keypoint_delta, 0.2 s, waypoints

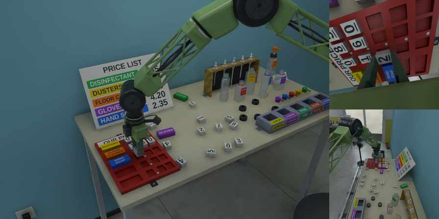R -113 681 805, 1 100 0, 49 0 -87, 32. Base. Camera 1540, -1 52 85, 100 2 0

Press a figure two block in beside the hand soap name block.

R501503500514501472482501529 B500500500
